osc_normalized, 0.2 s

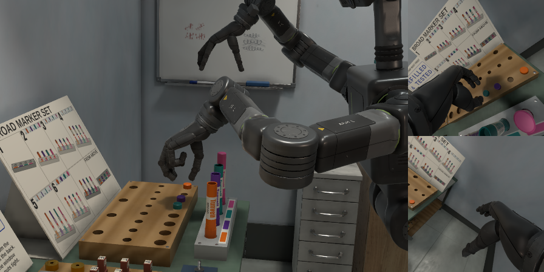R 459 -270 292, 0 0 -100, 100 0 0, 96, tips 15 -12 123, 21 106 124, 4 106 125, -13 107 122, -28 104 102. L 526 126 82, 0 0 -100, -100 6 0, 28, tips 14 -26 124, 24 -69 125, 6 -69 125, -10 -41 65, -22 -40 58. Base. Camera 393 1323 481, 7 -97 -24, -100 -8 3

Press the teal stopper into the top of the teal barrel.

[0.000, 0.000, 0.000, 0.000, 0.000, 0.000, -1.00, 0.000, 0.000, 0.000, 0.000, 0.000, 0.000, 0.000, 0.000, 0.000, 0.000, 0.000, 0.000, 0.000, 0.000, 0.000, 0.035, 0.022, -0.198, 0.000, 0.000, 0.000, 0.40, 0.000, 0.000, 0.000, 0.000, 0.000, 0.000, 0.000, 0.000, 0.000, 0.000, 0.005, -0.002, 0.006, 0.004, 0.010, 0.000, 0.000, 0.000]
